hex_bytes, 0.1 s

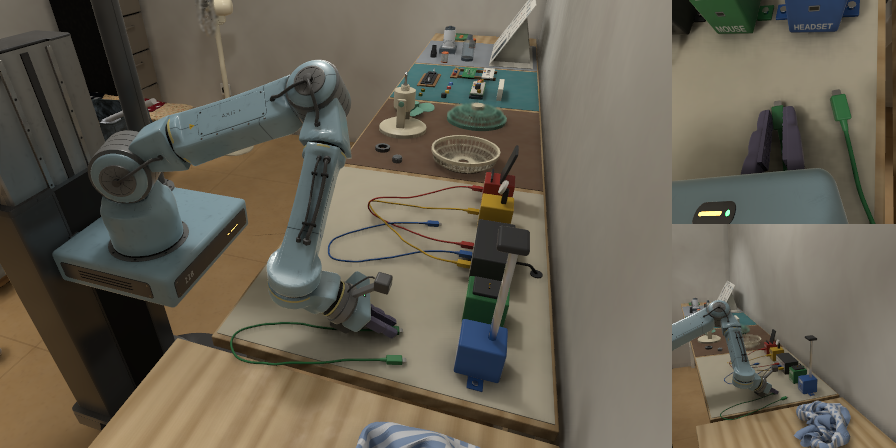R 80 592 546, 81 59 -3, -4 0 -100, 13. Base. Camera 608, -1 56 83, 100 2 0

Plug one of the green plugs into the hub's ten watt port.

84C7D97E6800800800FFF800800800
